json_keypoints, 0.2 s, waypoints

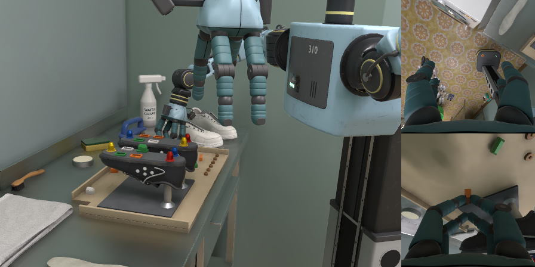R 377 -399 999, 29 20 -94, -56 83 0, 3, tips 18 -10 129, 19 10 130, -19 5 128, -19 -6 128. L 430 387 1312, 0 0 -100, 0 -100 0, 112, tips 19 66 131, 19 -66 131, -19 -66 131, -19 66 131. Base. Camera 574 853 1413, -23 -93 -28, -97 23 3
{"right": {"points": [342.2, -422.8, 1111.8, 383.1, -408.9, 999.2, 369.9, -389.6, 999.3], "thumb": [18.2, -9.6, 129.5], "index": [18.6, 10.0, 129.8], "middle": [-18.6, 4.6, 128.3], "ring": [-18.6, -5.7, 128.2]}, "left": {"points": [430.0, 387.1, 1431.8, 429.9, 321.3, 1311.8, 429.7, 453.0, 1311.8], "thumb": [18.6, 66.1, 131.0], "index": [18.6, -66.1, 131.0], "middle": [-18.6, -66.1, 131.0], "ring": [-18.6, 66.1, 131.0]}, "base": [0.0, 0.0, 0.000]}

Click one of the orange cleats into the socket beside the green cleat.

{"right": {"points": [353.2, -391.7, 1167.7, 395.2, -384.1, 1055.1, 387.2, -365.8, 1055.2], "thumb": [18.2, 5.5, 122.4], "index": [18.6, -14.0, 116.8], "middle": [-18.6, -14.4, 116.3], "ring": [-18.6, 13.9, 116.6]}, "left": {"points": [429.9, 387.6, 1431.8, 429.8, 321.7, 1311.8, 429.6, 453.4, 1311.8]}, "base": [-0.1, -0.1, 0.000]}
